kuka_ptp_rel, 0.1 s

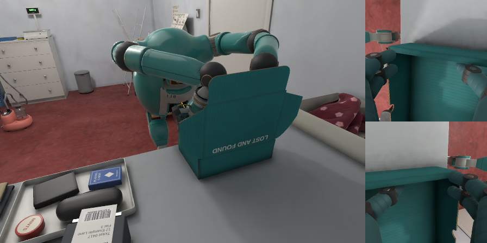R joints 124 36 -93 52 -66 106 38, 569 -122 869, -37 -17 -91, -93 -2 38, 61, tips 0 -39 145, 12 38 147, -12 38 147. L joints 125 35 -93 50 -67 105 41, 578 113 874, -33 17 -93, 94 3 -33, 83, tips 0 51 145, 12 -49 147, -12 -49 147. Torso joints 364. Base. Camera 1148 -337 1238, -84 29 -46, 34 94 -4

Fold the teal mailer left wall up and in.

R: PTP_REL {A1 0.05, A2 0.02, A3 -0.03, A4 0.37, A5 -0.12, A6 0.04, A7 -0.17}
R: GRIP(70.0)
R: SET_thumb({thumb_x 0.0, thumb_y -9.6, thumb_z 1.0})
R: SET_index({index_x 0.0, index_y 6.0, index_z 0.5})
R: SET_middle({middle_x 0.0, middle_y 6.1, middle_z 0.5})
L: PTP_REL {A1 0.00, A2 0.14, A3 0.01, A4 0.43, A5 -0.17, A6 -0.24, A7 -0.17}
L: GRIP(89.7)
